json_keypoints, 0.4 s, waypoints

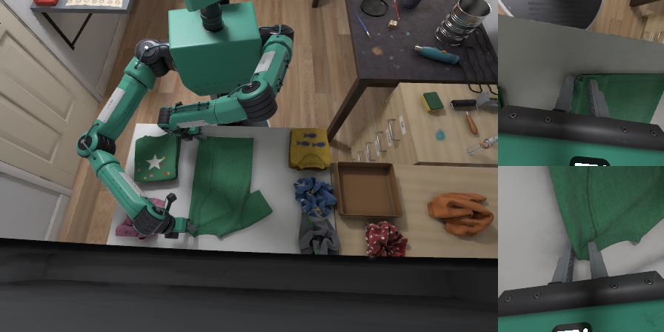R 705 -199 21, 6 38 -92, 16 91 39, 22. L 312 -127 23, -7 41 -91, 22 90 39, 21. Base. Camera 857 22 970, -37 4 -93, 14 99 -1
{"right": {"points": [698.0, -244.4, 132.0, 702.1, -217.8, 13.2, 708.7, -179.5, 29.4]}, "left": {"points": [320.8, -175.8, 132.5, 316.6, -108.0, 31.4, 307.4, -145.1, 15.4]}, "base": [0.0, 0.0, 0.000]}

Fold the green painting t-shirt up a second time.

{"right": {"points": [695.0, -258.3, 168.9, 699.2, -231.7, 50.1, 705.9, -193.4, 66.4]}, "left": {"points": [322.7, -189.5, 169.0, 318.5, -121.3, 68.2, 309.1, -159.1, 51.8]}, "base": [0.0, 0.1, 0.000]}
